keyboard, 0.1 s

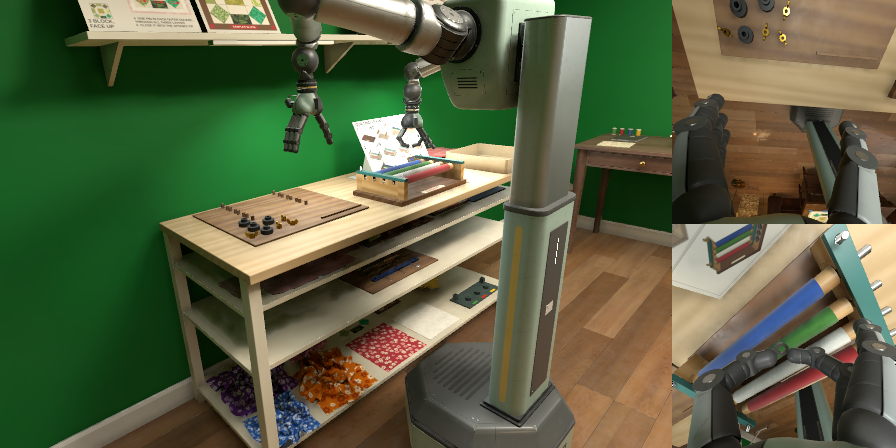R 310 342 1877, -1 100 -2, 99 2 15, 10, tips 0 -16 129, 23 82 143, 0 11 130, -23 92 138. L -86 210 1306, 0 100 0, 74 0 67, 126, tips 0 76 145, 23 -74 147, 0 -74 147, -23 -74 147. Base. Camera 503, -2 34 94, 100 5 0

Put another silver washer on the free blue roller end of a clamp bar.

R> d9 f1 w23 e3 x10
